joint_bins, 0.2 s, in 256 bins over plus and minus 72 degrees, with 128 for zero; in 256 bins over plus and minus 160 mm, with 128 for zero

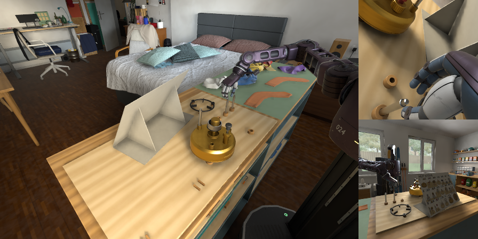R joints 74 107 -82 105 116 -51 -41, 348 -446 138, 0 0 -100, 87 49 1, 25, tips 12 20 105, 20 58 105, 6 58 105, -9 34 55, -19 34 49. Torso joints 683. Base. Camera 627 379 573, -1 -82 -58, -100 2 -1

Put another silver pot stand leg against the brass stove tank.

127 127 125 127 128 132 126 79 128 128 128 128 128 128 128 128 128 128 128 128 128 128 128 128 128 128 128
